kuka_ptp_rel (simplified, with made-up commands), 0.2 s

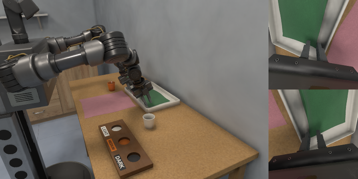R joints 103 12 -120 88 -56 -5 69, 635 -109 34, 34 5 -94, 93 13 34, 20. L joints 101 11 -114 93 -67 -10 89, 604 114 35, 34 5 -94, -93 -13 -35, 20. Torso joints 643. Base. Camera 336 -1006 526, 22 89 -40, 96 -27 -6

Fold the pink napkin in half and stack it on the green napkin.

R: PTP_REL {A1 3.37, A2 0.35, A3 1.52, A4 1.52, A5 -2.77, A6 3.73, A7 1.14}
R: GRIP(27.3)
L: PTP_REL {A1 3.56, A2 0.49, A3 1.13, A4 1.83, A5 -1.80, A6 4.18, A7 1.14}
L: GRIP(27.2)
